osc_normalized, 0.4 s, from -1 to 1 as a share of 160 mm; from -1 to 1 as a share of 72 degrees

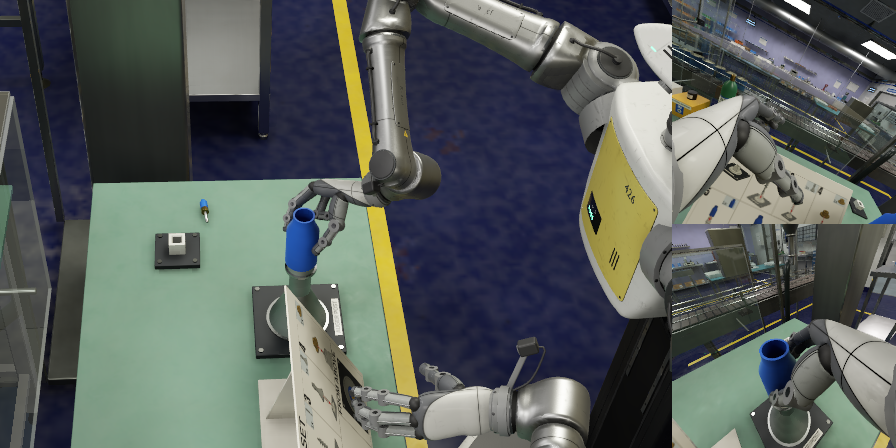R 601 -160 236, 54 34 -77, 53 -85 0, 50, tips 13 15 134, 26 81 135, 7 81 135, -11 46 60. L 536 277 395, 46 -77 -44, -88 -46 -12, 104, tips 9 10 133, 25 -112 135, 6 -113 135, -11 -113 131. Base. Camera 818 1113 1595, -15 -68 -72, -99 14 7

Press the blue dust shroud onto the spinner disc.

[0.000, 0.002, -0.085, 0.000, 0.000, 0.000, 0.31, 0.000, 0.000, 0.000, 0.000, 0.000, 0.000, 0.000, 0.000, 0.000, 0.000, 0.000, 0.000, 0.000, 0.000, 0.000, 0.000, 0.000, 0.000, -1.00, 0.000, 0.000, 0.000, 0.000, 0.000, 0.000, 0.000, 0.000, 0.000, 0.000, 0.000, 0.000, 0.000, 0.000, 0.000]
